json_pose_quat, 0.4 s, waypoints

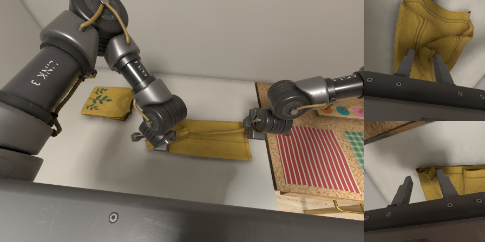R 492 -233 40, 47 -1 -88, -88 1 -47, 50. L 401 97 40, 37 0 -93, 93 -1 37, 40. Base. Head 6 57. Camera 120 7 608, 54 6 -84, 10 -99 0
{"right": {"position": [0.492, -0.233, 0.040], "rotation": [0.170, -0.681, 0.691, -0.174], "gripper": 0.050}, "left": {"position": [0.401, 0.097, 0.040], "rotation": [0.135, 0.698, 0.691, 0.133], "gripper": 0.040}, "base": [0.000, 0.000, 0.000], "head": [0.105, 0.995]}

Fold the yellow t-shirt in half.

{"right": {"position": [0.498, -0.232, 0.063]}, "left": {"position": [0.403, 0.098, 0.058], "rotation": [0.110, 0.702, 0.695, 0.108]}}
